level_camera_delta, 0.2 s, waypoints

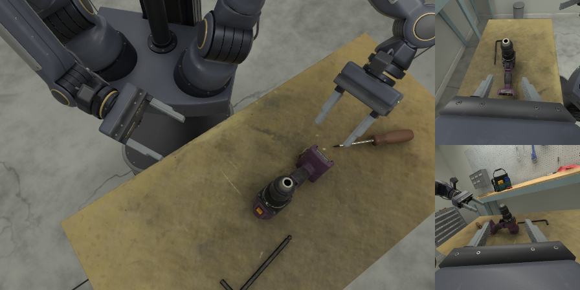R -91 581 249, 88 8 -47, -47 22 -85, 77. L 240 578 264, -48 68 -56, -64 16 75, 62. Camera 787, 1 93 37, 100 -1 0

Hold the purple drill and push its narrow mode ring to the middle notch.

R542523489501502498500 L498522488513500495500
